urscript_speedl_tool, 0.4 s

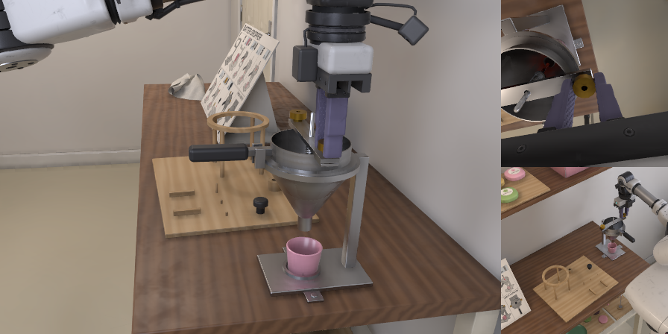R 98 192 550, 1 100 -1, 15 -1 -99, 25. Camera 429, 1 38 93, 100 -2 0

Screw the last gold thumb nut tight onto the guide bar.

speedl(in_tool([0.003, -0.002, 0.001, 0.01, -0.01, 2.05]), a=5)
rq_move(254)
